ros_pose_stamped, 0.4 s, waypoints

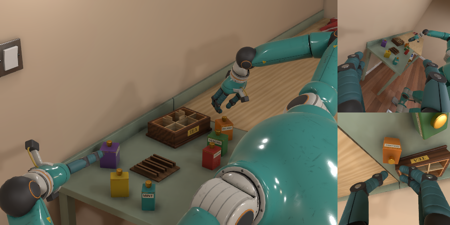R 485 -539 125, 41 -20 -89, 45 89 1, 24, tips 0 -21 145, 12 20 146, -12 20 146. L 431 283 301, 37 -89 -27, -81 -45 38, 126, tips 0 75 145, 12 -74 147, -12 -74 147. Base. Camera -337 1046 918, 50 -76 -42, -83 -56 1
right_pose: {position: {x: 0.4846, y: -0.5386, z: 0.1249}, orientation: {x: 0.223, y: 0.946, z: -0.051, w: 0.230}}
right_gripper: {position: 0.0245}
right_thumb: {thumb_x: 0.0000, thumb_y: -0.0212, thumb_z: 0.1453}
right_index: {index_x: 0.0115, index_y: 0.0203, index_z: 0.1461}
right_middle: {middle_x: -0.0115, middle_y: 0.0203, middle_z: 0.1464}
left_pose: {position: {x: 0.4307, y: 0.2828, z: 0.3006}, orientation: {x: 0.739, y: -0.300, z: 0.423, w: 0.431}}
left_gripper: {position: 0.1261}
left_thumb: {thumb_x: 0.0000, thumb_y: 0.0752, thumb_z: 0.1454}
left_index: {index_x: 0.0115, index_y: -0.0741, index_z: 0.1465}
left_middle: {middle_x: -0.0115, middle_y: -0.0741, middle_z: 0.1465}
base: {forward: 0.0000, left: 0.0000, turn_left: 0.000}

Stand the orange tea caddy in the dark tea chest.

right_pose: {position: {x: 0.4779, y: -0.5431, z: 0.1229}, orientation: {x: 0.233, y: 0.941, z: -0.057, w: 0.237}}
right_gripper: {position: 0.0247}
right_thumb: {thumb_x: 0.0000, thumb_y: -0.0207, thumb_z: 0.1458}
right_index: {index_x: 0.0115, index_y: 0.0205, index_z: 0.1461}
right_middle: {middle_x: -0.0115, middle_y: 0.0209, middle_z: 0.1463}
left_pose: {position: {x: 0.4300, y: 0.2828, z: 0.3004}, orientation: {x: 0.740, y: -0.300, z: 0.422, w: 0.430}}
base: {forward: -0.0001, left: 0.0005, turn_left: 0.000}
